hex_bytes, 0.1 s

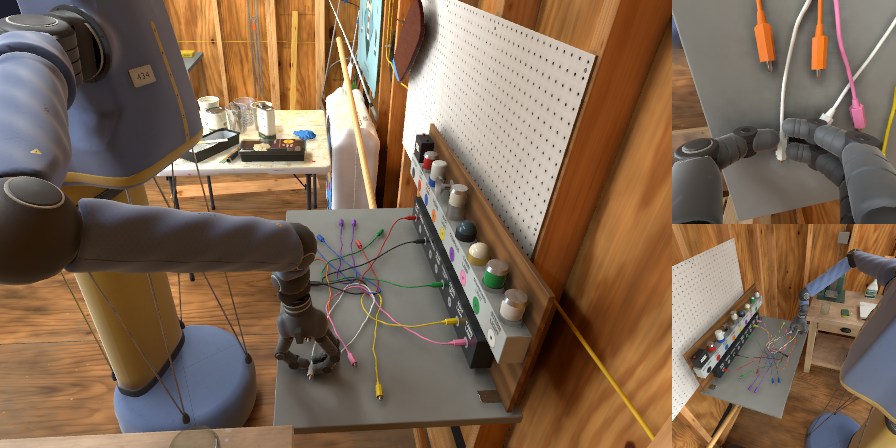R -44 830 671, 15 99 -6, 99 -16 -7, 4, tips 0 -17 159, 15 7 160, -15 13 160. Base. Camera 837, 1 54 84, 100 -1 0

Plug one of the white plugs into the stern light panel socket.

7FD81A79781480D7F2FFF800800800800800800800800800800800800
